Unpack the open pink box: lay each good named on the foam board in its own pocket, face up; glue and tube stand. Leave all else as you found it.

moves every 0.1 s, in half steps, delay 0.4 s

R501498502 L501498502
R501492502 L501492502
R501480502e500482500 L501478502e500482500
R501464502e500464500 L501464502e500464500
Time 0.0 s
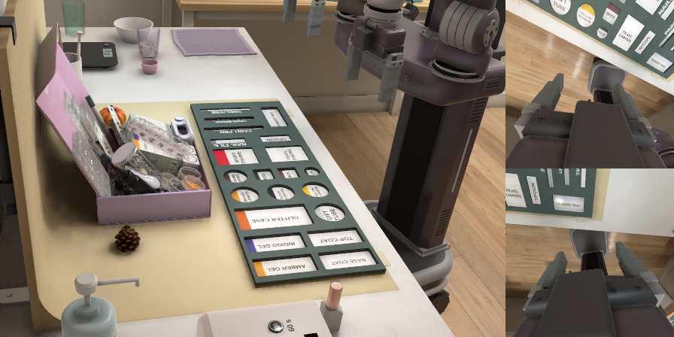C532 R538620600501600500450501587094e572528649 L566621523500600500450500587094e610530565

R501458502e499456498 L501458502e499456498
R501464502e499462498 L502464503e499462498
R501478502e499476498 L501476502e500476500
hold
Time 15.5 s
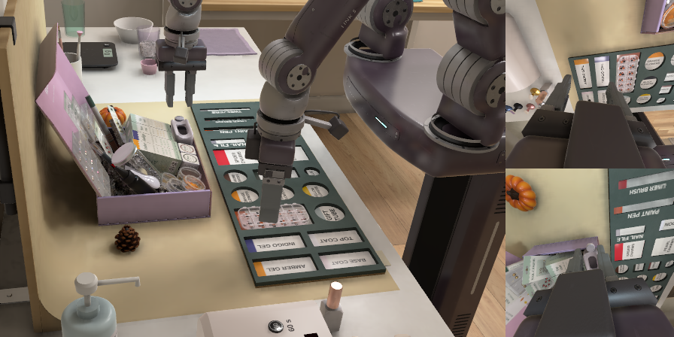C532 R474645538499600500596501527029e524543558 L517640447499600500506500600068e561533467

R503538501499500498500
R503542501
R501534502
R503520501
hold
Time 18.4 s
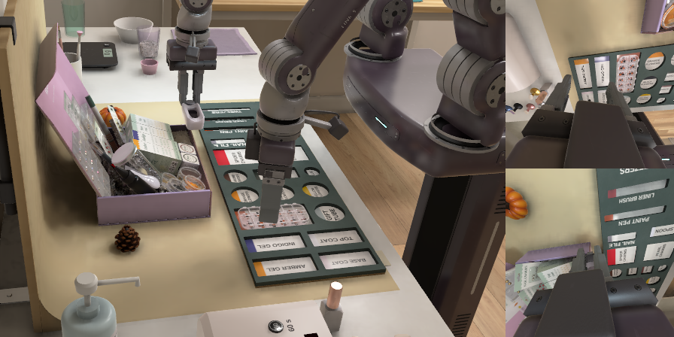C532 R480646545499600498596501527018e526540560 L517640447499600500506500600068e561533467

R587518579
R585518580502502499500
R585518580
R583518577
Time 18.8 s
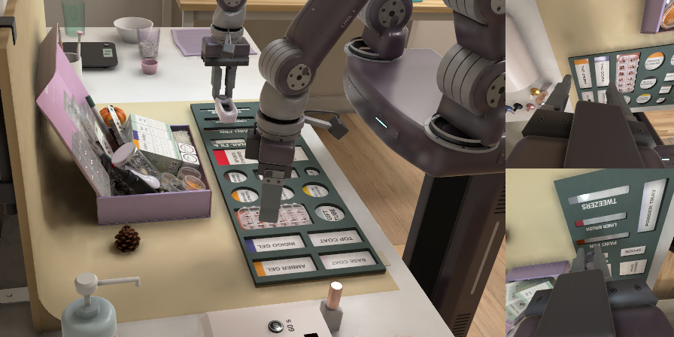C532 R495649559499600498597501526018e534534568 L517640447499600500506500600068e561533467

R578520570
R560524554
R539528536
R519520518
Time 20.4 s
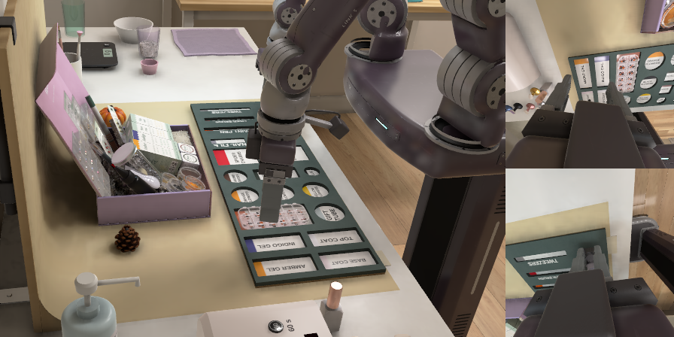C532 R525665589494600503597505524029e545539584 L517640447499600500506500600068e560532467

R503488501 L482500524497502507497
R500472500500498500500 L461502550494504513490
R489450495502480499500 L443502572492508520500
R479432490501462497500 L433502583488508525492
R468428485502448496500e504444488 L428502590487510528500
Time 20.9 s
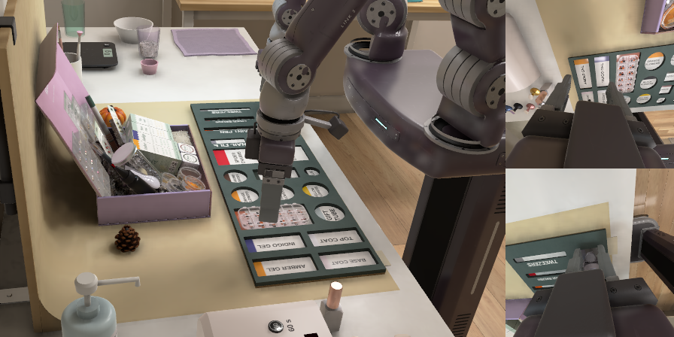C532 R525665589494600503597505524030e545540584 L517640447499600500506500600068e560532467

R460436483502442496500 L427502592487510528500
R458446485502440496500 L430502593491508526500
R461456485499438496500 L435506587495506521500
R464466486499438496500 L450514562496504512500
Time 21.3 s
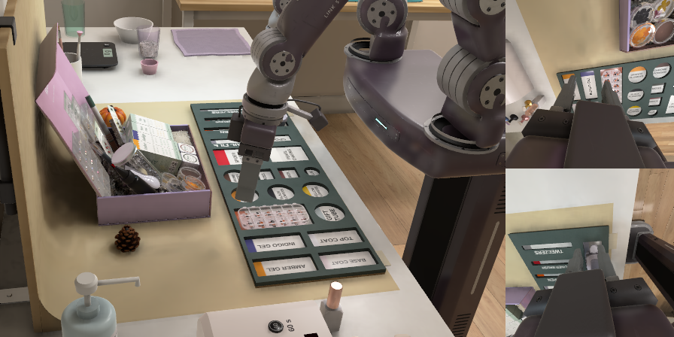C532 R522655588494600503593504537030e546531583 L506641460486599493510508599050e558533475

R466476485501438497500 L466524535497504507500
R467484486501440497500 L483518514
R469490487501440497500 L495506503
R469496487501440497500
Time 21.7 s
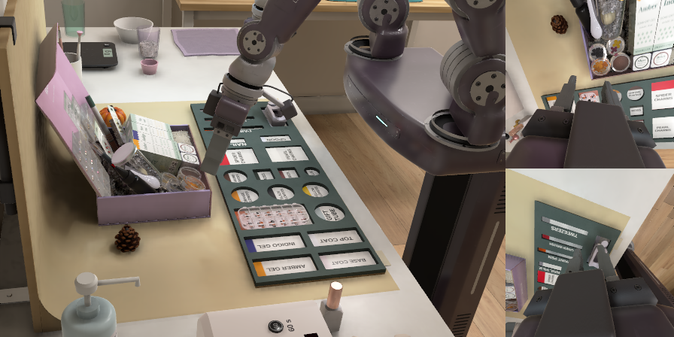C532 R514644585496600502569501573030e549525580 L491642478470594487513518597050e553535486

R468498485501440497500
R464500486501440497500
R458500485499440498500
R454500482499440498500
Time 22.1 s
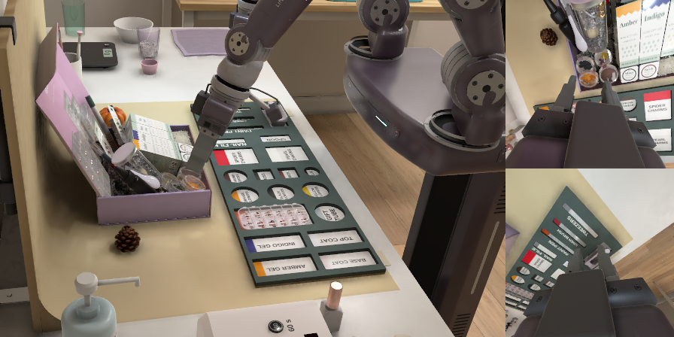C532 R507640582498600501531500595030e546525579 L486646483467593486514520597050e550539489

R451500480499440498500
R448502480500448500500
R452502482500458500500
R473500489500476500500
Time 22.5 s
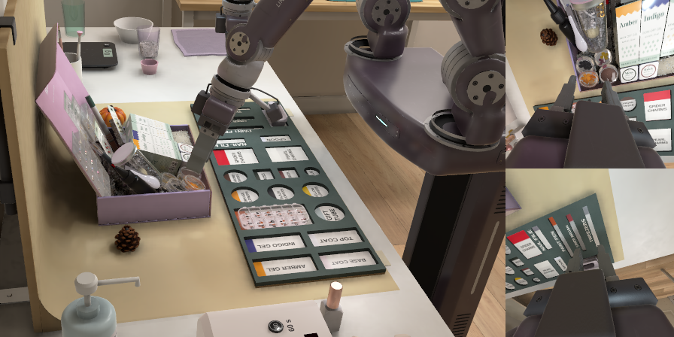C532 R499640579500600500487499599030e541527578 L486646483467593486515520597050e550539489

R492498496
L503498501
hold
hold
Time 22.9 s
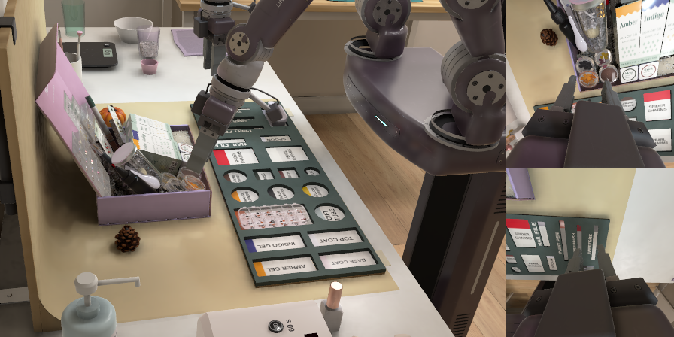C532 R489641575501600500453500589030e533531576 L486646483467593486514520597050e550539489

hold
hold
R501498497
hold
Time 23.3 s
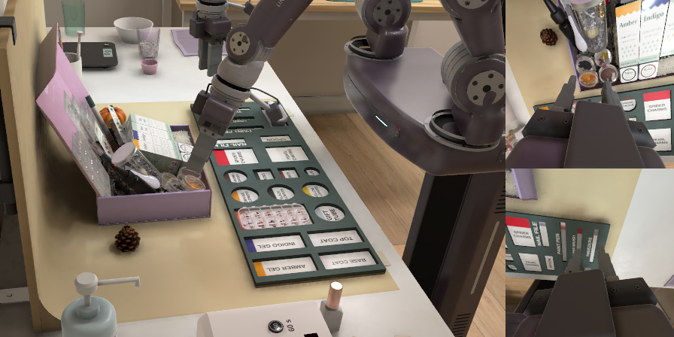C532 R487641574501600500447500585030e532532576 L486646483467593486515520597050e550539489

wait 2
L498506497501500502503
L494516494
L491528494
L489534495
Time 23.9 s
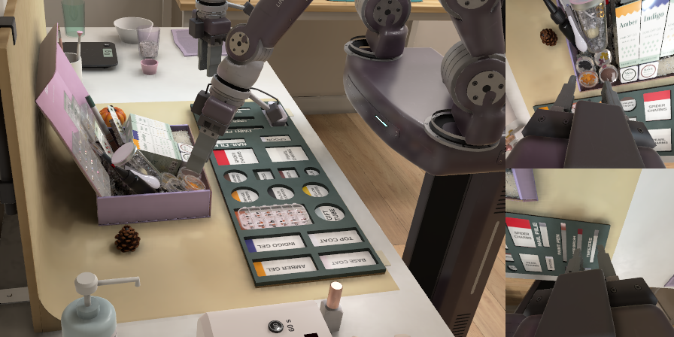C532 R486641574501600500448500585030e532532576 L486646483467593486515520597050e550539489

L491528497
L495518496
L499508498
L502502499
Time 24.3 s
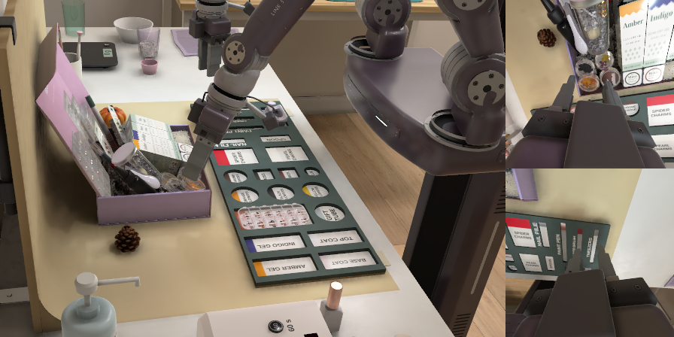C532 R486641574501600500448500585030e532532576 L484650482467593486514519597053e548542489

hold
L502498499500498500497
hold
L503498501500500500497
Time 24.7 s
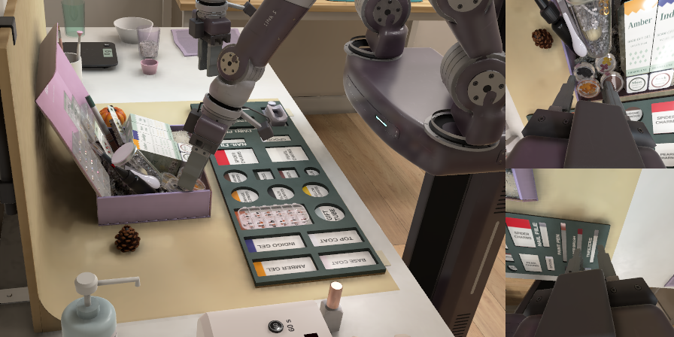C532 R486641574501600500448500585030e532532576 L482654482466593486514519597053e545546488

hold
L502498499500500500497
hold
L502498499501500502497
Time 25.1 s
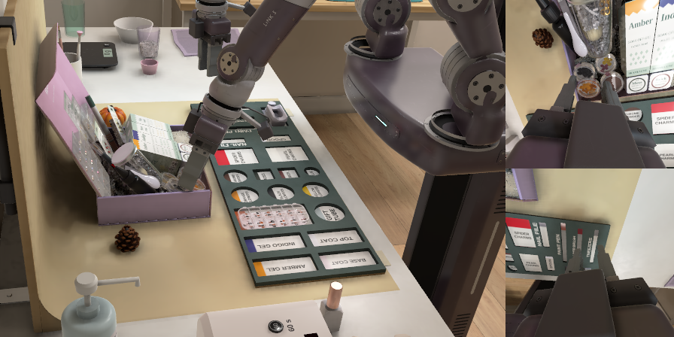C532 R486641574501600500448500585030e532532576 L482654481467593486514519597047e545546488

hold
hold
hold
L502472499
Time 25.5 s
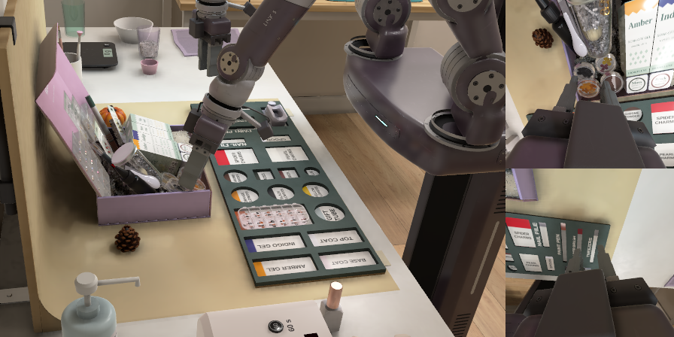C532 R486641574501600500448500585030e532532576 L482654481467593486514519597044e545546488

L506446501501500497500
L528442513502500484500
L556458525505500468500
L574482535509500453500
L581508537513500448500
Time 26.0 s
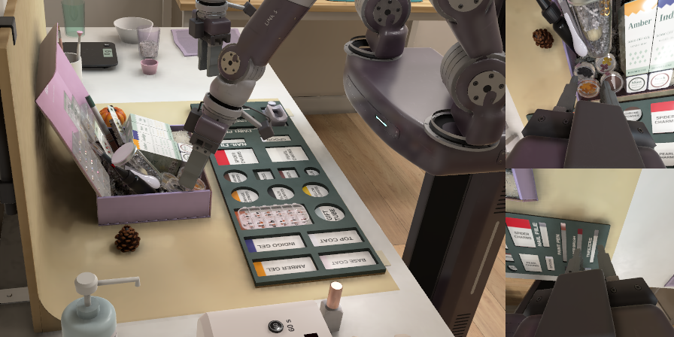C532 R486641574501600500448500585030e532532576 L482652481466593487514519597044e546544488

L575544536513500455500
L564572531509500467500
L548574521505500479500
L527556511
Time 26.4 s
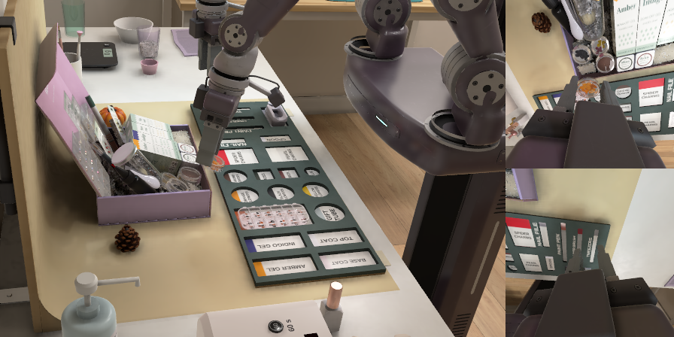C532 R486641574501600500448500585030e532532576 L492643486485598490517513598044e549537489

L512530504501500497500
hold
hold
L502498499
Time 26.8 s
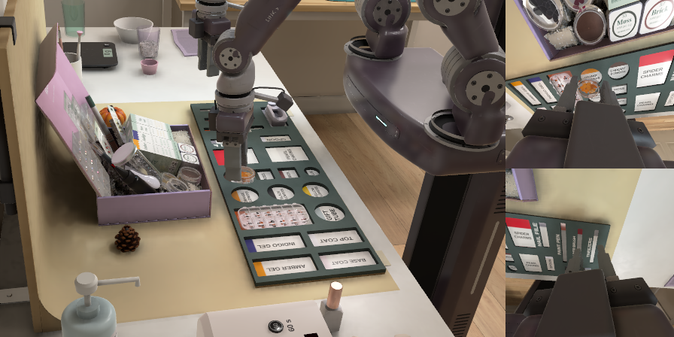C532 R486641574501600500448500585030e532532576 L505656492510599497519501598044e542545491

hold
hold
hold
hold
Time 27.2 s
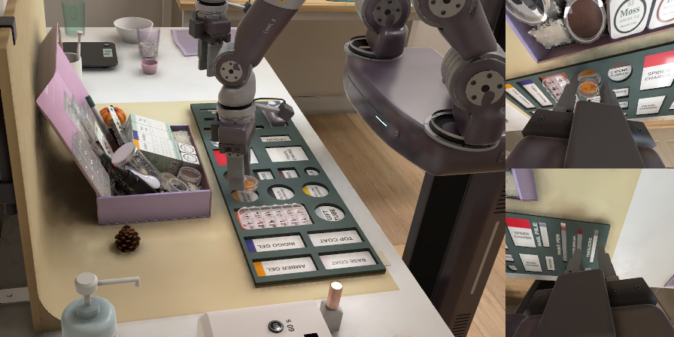C532 R486641574501600500448500585030e532532576 L506660493511599497519501598044e540547492

hold
hold
hold
hold
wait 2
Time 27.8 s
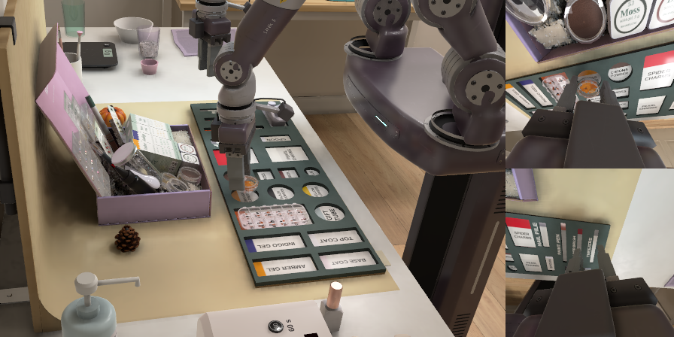C532 R486641574501600500448500585030e532532576 L506660493511599497519501598044e540547492

hold
L502512499501500502500
L503524501
L503526501501500502500
L501518502501500502512
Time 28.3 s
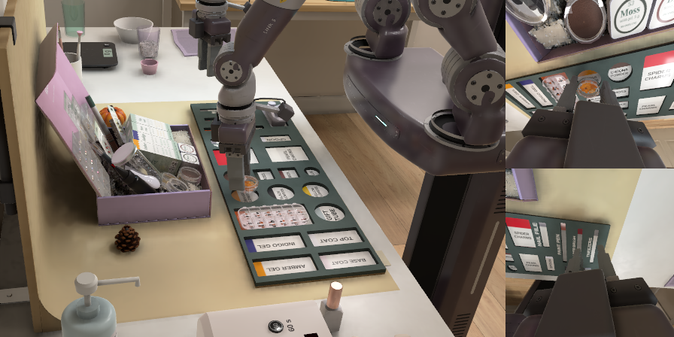C532 R486641574501600500448500585030e532532576 L506660493511599497519501598044e540547492

L502510499
hold
L502500499
hold
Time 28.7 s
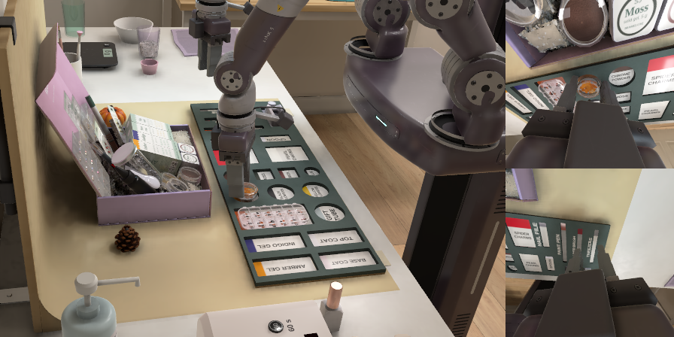C532 R486641574501600500448500585030e532532576 L506664493511599497519500598044e539550492

hold
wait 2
L500486500
L497470499
L489448495500504507500
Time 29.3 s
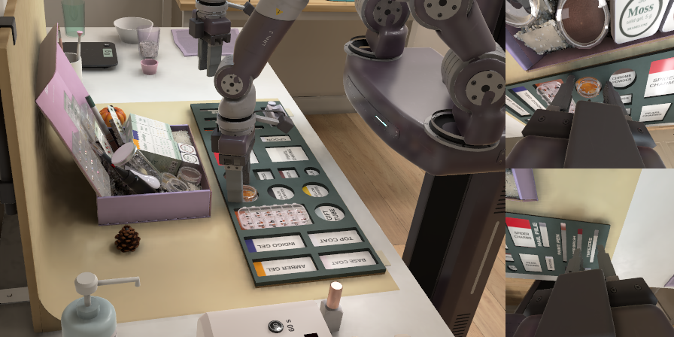C532 R486641574501600500448500585030e532532576 L506665493510599498519500598056e538551492

L479430490498508516495
L462418482495514525500
L448420477492520534493
L441442472489524541500
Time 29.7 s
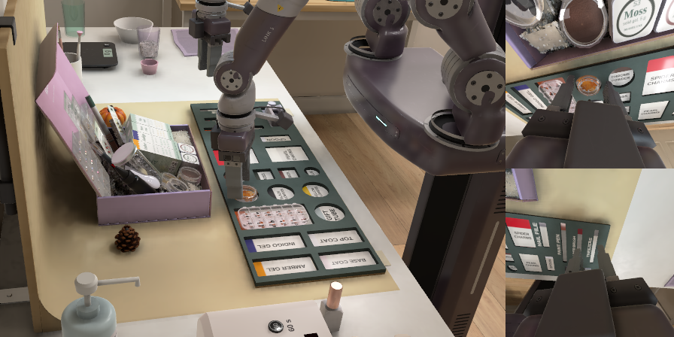C532 R486641574501600500448500585030e532532576 L505663493510599498519500598056e539549492

L441468472487526542500
L437488470486526541500
L434500470487522538500
L444514477491516526500
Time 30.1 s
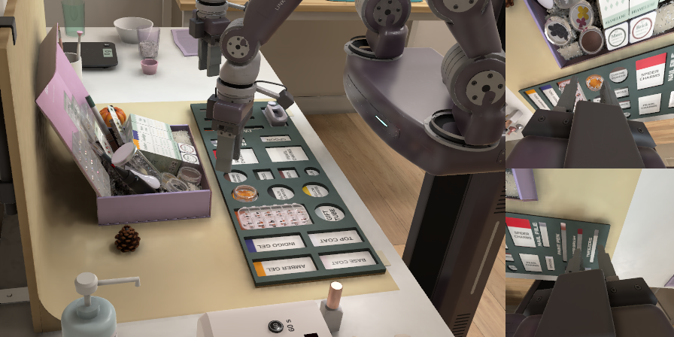C532 R486641574501600500448500585030e532532576 L499649490496600495526506596044e548538490

L461524485496508515500
L480518492
L495506496
hold
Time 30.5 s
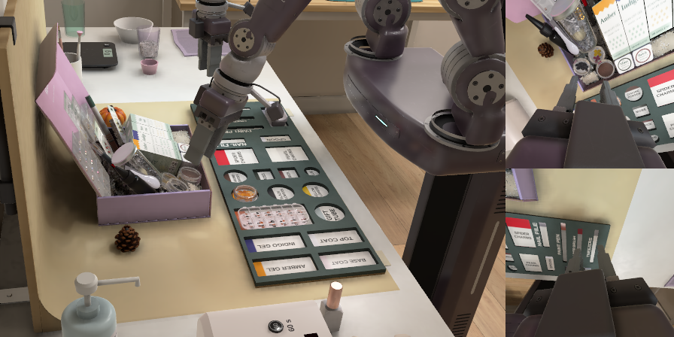C532 R486641574501600500448500585030e532532576 L486643484466594489539524589044e551538488

hold
L491506501
L481512501
L480520499499500503500
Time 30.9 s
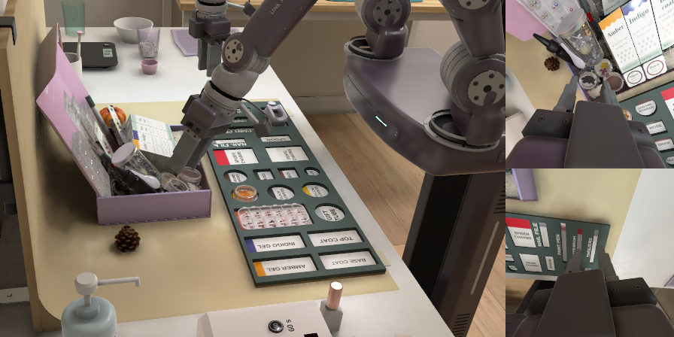C532 R486641574501600500448500585030e532532576 L479647481457590488541531586044e549542488

L483524497
L491524497
L497520495500498500500
L503512493
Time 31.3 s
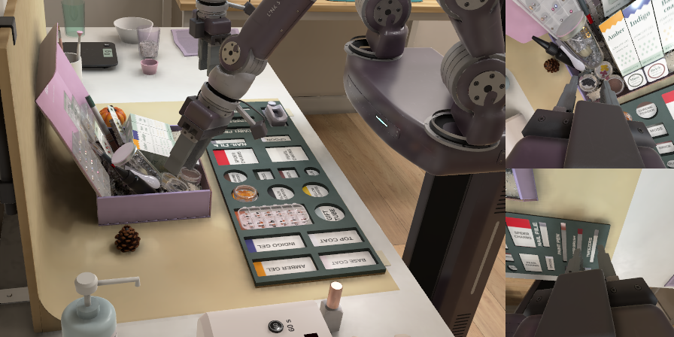C532 R486641574501600500448500585030e532532576 L477648482457590488541531586044e547544488

L510508493500500500500
L508504494
L505500497
hold
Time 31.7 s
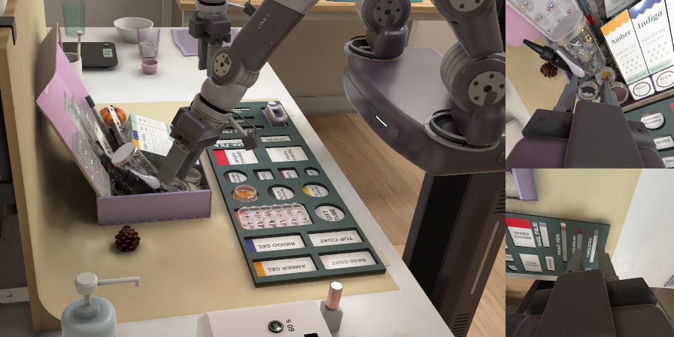C532 R486641574501600500448500585030e532532576 L474653481456589488540531586044e544549487

L503498501500500500497
hold
L502498499500500500497
L502498499
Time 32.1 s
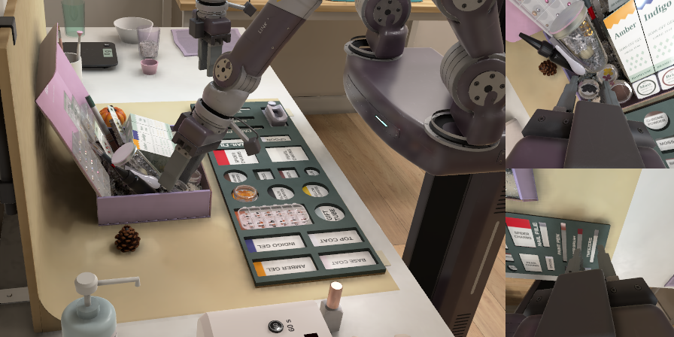C532 R486641574501600500448500585030e532532576 L475655480456589488540531586044e545550487

hold
hold
L502472499
L508448502
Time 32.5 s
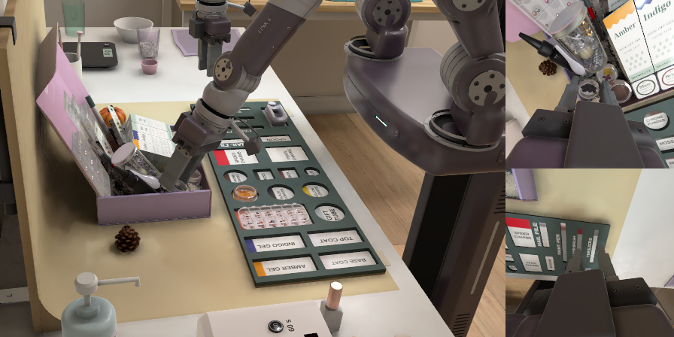C532 R486641574501600500448500585030e532532576 L475654480456589488540531586041e545550487

L537454512503496491500
L569478524507494481500
L596506532510490472500
L612524538511486466500
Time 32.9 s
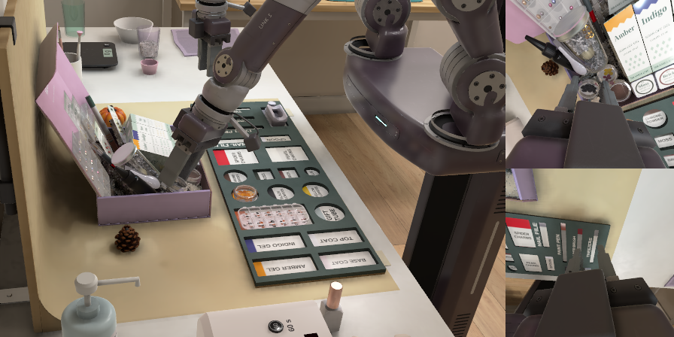C532 R486641574501600500448500585030e532532576 L475651480456589488540532586041e545548487

L620532542513486462500
L622530541513486462500
L619530541511488466500
L609528537507490474500
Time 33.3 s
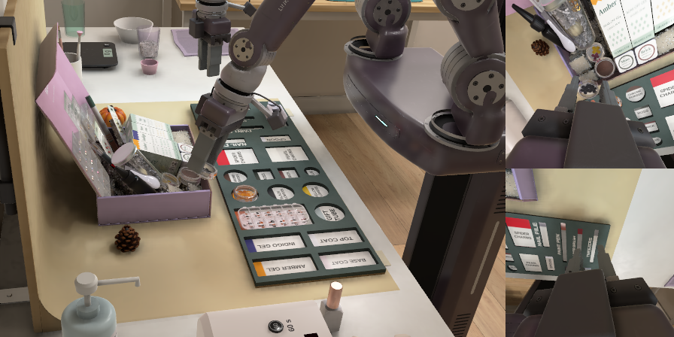C532 R486641574501600500448500585030e532532576 L490648485470595491539521590041e549539488

L584532528505494482500
L553532518503496491500
L526522507
hold
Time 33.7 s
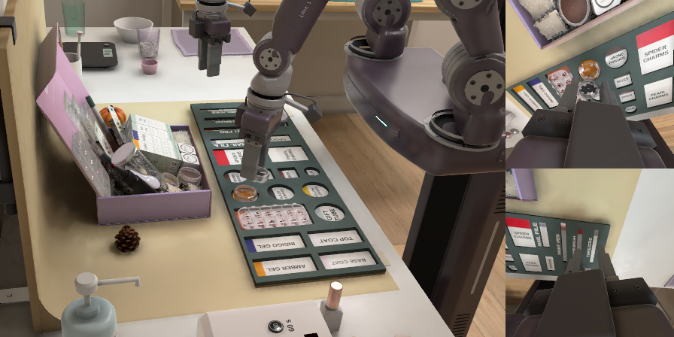C532 R486641574501600500448500585030e532532576 L514655494494600497533505594041e551537492

L504500499
hold
hold
L501512502502500499500
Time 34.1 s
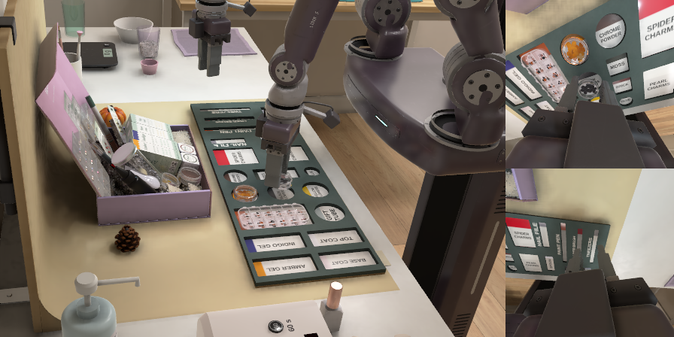C532 R486641574501600500448500585030e532532576 L523660498500600498531502595041e550539495

L502524503503500501500
L501528502
L503520501500500500511
L503510501
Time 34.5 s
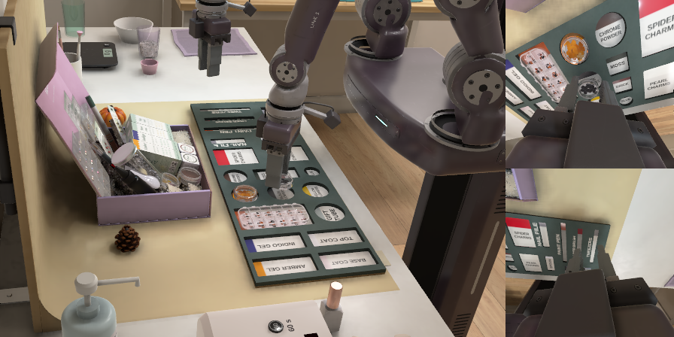C532 R486641574501600500448500585030e532532576 L523660498500600499531501595041e550539494

hold
L502500499
hold
hold
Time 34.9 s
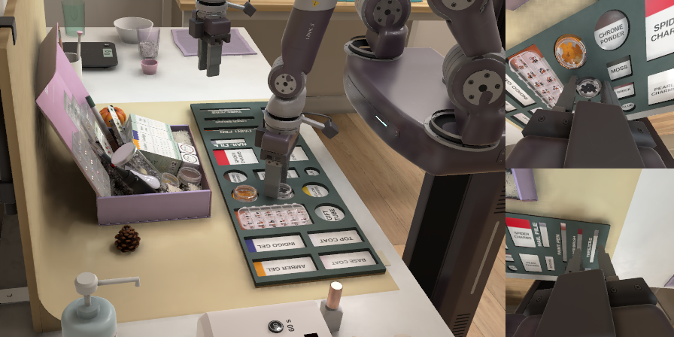C532 R486641574501600500448500585030e532532576 L523666498501600499531500595052e546543495

hold
L502480499
L497464499501496504500
L478458493505468518500
L459460486511438531500
L452460482516422538500
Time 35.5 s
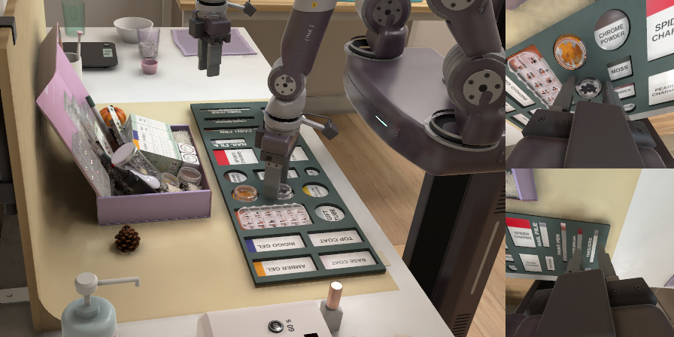C532 R486641574501600500448500585030e532532576 L523666498500600499531500595052e546543495

Re500498500 L451460480520422540500e556490479
L463470484517440532500
L479480490514462522500
L487486494511476517500
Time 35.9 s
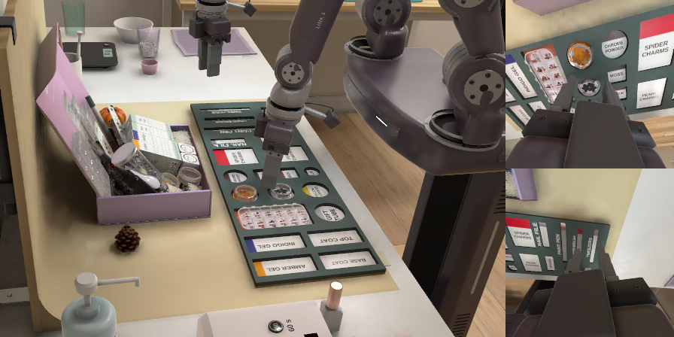C532 R486641574501600500448500585030e532532576 L520659497492600501516500599052e552537493

L488488493510478515500
L488488493511478512500
L487488494511478512500
L488488493509478513500
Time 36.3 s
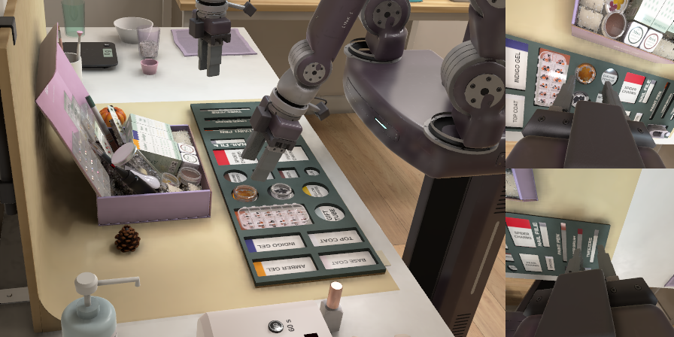C532 R486641574501600500448500585030e532531576 L511652494466594503469486594052e564537489

L486484493509478518500e513500498
L481480493517480525500e503496493
Re501500502 L478478496521484532500e490492492
L479478497524486532500e484496491
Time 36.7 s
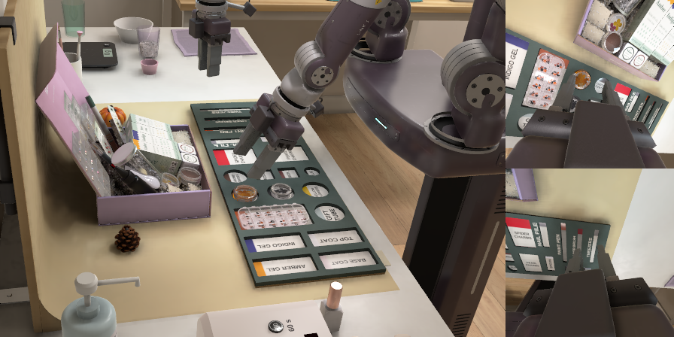C532 R486641574501600500448500585030e532532576 L507649492455589504455473585052e573542488

Re500502500 L477476494522484533500e481500493
Re500502500 L467468491522492533500e470500484
Re502504499 L458462487526508531504e458502466
L453460491531522528500e455506451
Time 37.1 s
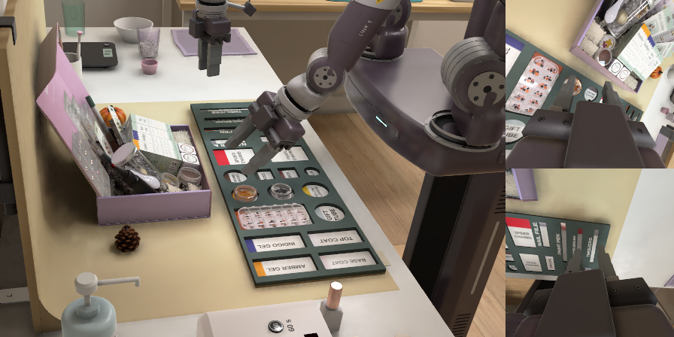C532 R486641574501600500448500585030e532531576 L504646491442582504449460576052e574541487

Re497500499 L456464491532532522500e453516440
L458470492527542515500
L460476491523550509504
L464482490514556500500
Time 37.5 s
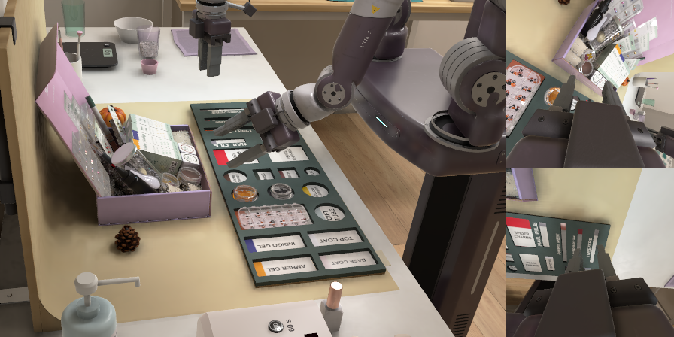C532 R486641574501600500448500585030e532532576 L496640489423562515459434563055e568541483

L469490490507562496500
L473500489497566488500
L477508487486566483500
L479514483477562480500
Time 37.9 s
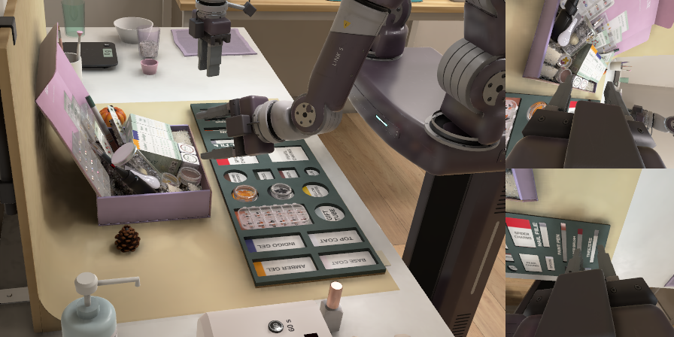C532 R486641574501600500448500585030e532531576 L487633487426547548484419556060e558545470

L481518482469556475500
L481522479463548470500
L482524476456538467500
L482524476454524464500
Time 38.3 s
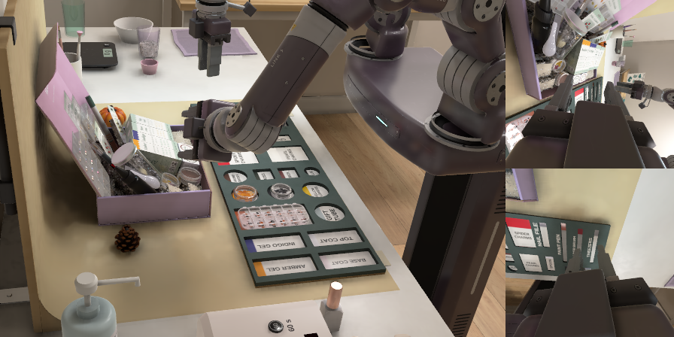C532 R486641574501600500448500585030e532531576 L481633485454551573502419558060e546552461

L481522479454512464500
L481518482459496465500
L481516486467484469500
L489520491477480477500
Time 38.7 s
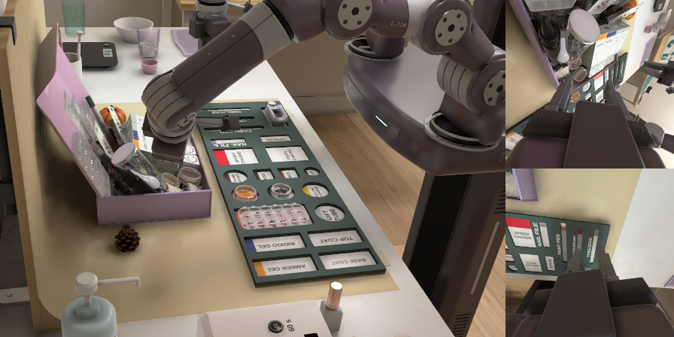C532 R486641574501600500448500585030e532531576 L475637480499575566512435575060e534563462

L499530498
L505530504
L506516506
hold
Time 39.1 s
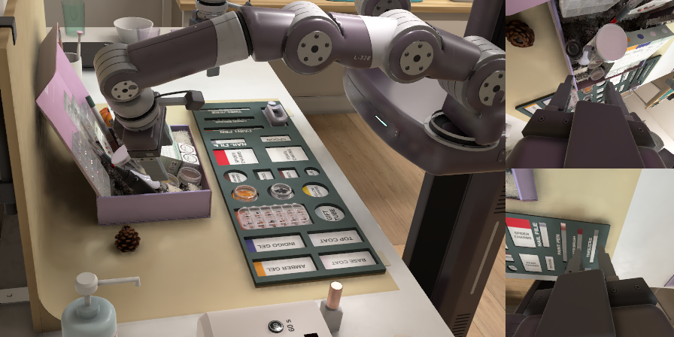C532 R486641574501600500448500585030e532531576 L471641475521588542497457590060e524581467

L503498501500500500500
L503498501
hold
hold
